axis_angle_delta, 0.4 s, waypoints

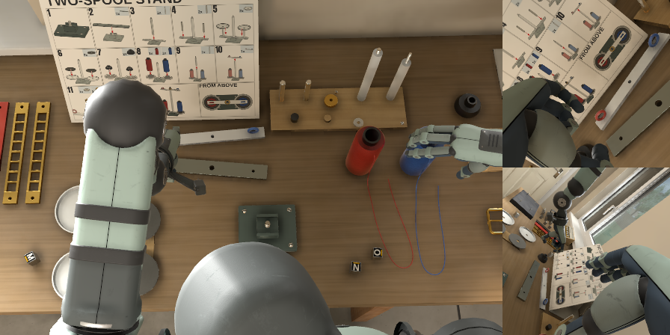R 386 -260 1093, 10 40 -91, 28 87 41, 81, tips 13 -10 103, 18 89 104, 3 90 105, -11 90 102. L 482 178 894, 0 0 -100, -100 9 0, 28, tips 13 -12 90, 13 -67 92, 5 -37 62, -8 -34 56. Base. Camera 77 30 1935, 35 0 -94, -3 -100 -1

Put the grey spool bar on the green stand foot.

right position: -0.5 -2.1 -2.0; rotation: 0.11 -0.20 0.97 5.1
left position: 2.9 -6.0 -10.1; rotation: 0.11 0.03 -0.99 0.9; gripper: 2.7; thumb: 0.0 0.0 0.0; index: 0.0 0.0 0.0; middle: 0.0 0.0 0.0; ring: 0.0 0.0 0.1
base: 0.0 0.0 0.0
